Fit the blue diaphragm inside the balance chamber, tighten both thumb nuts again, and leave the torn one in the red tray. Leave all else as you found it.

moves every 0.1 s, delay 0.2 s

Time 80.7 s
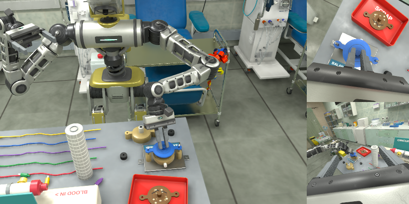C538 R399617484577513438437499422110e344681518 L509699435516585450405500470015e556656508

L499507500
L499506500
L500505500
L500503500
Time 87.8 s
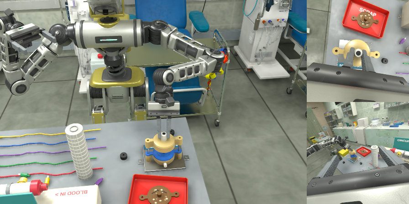C538 R399617484577513438437499422110e344681518 L509686435500587451400500500020e560650511

L500507500
L500506501
hold
hold
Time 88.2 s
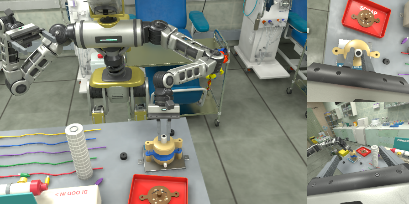C538 R399617484577513438437499422110e344681518 L509689435500587451400500500020e560651511

hold
L500504500
L500509500
L500512500
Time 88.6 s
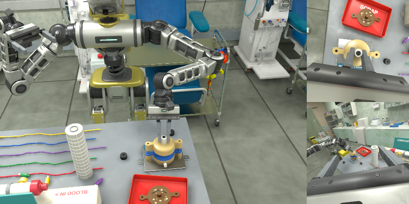C538 R399617484577513438437499422110e344681518 L509690435500587451400500500020e560651512

L500510500
L500508500
L500505500
L500503500
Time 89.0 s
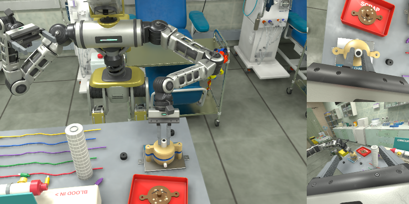C538 R399617484577513438437499422110e344681518 L509695435500587451400500500020e560653512

hold
hold
L500501500500500500525
hold
hold
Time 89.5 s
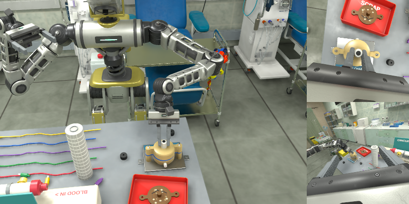C538 R399617484577513438437499422110e344681518 L509695435500587451400500500020e560653512

hold
L500500500
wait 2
L500491500
L500483501
L501478505501498501500
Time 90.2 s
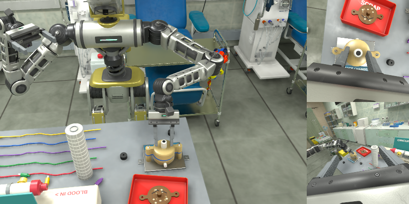C538 R399617484577513438437499422110e344681518 L509695435500587451400500500045e560653512

L503480512503495503500
L507486528508486507500
L511494543513476511500
L514502554516469512500
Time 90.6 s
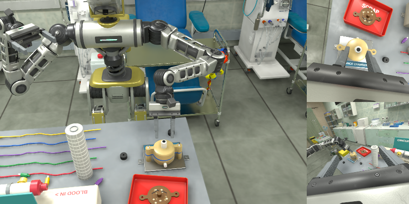C538 R399617484577513438437499422110e344681518 L510687441500590456401495490045e562650514

L515510558518465512500e516495523
L513523552519463510500e513501521
L510535542519463507500e507508514
L506542528517466505500
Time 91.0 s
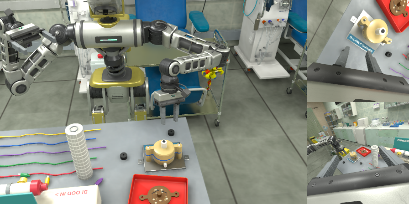C538 R399617484577513438437499422110e344681518 L516691464500598479419488442045e569649523

L503541516514472503500
L501531507509483501500
L500519502504492500500
L500508500
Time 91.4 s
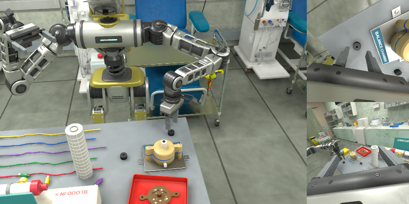C538 R399617484577513438437499422110e344681518 L518707472500600499449499414045e568655524

hold
hold
L500505500
L499511500
L499514500
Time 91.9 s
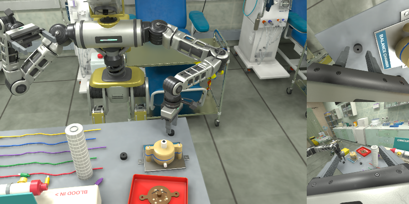C538 R399617484577513438437499422110e344681518 L518709472500600500451500413045e568656524

L500513500
L500510500
L500507500
hold
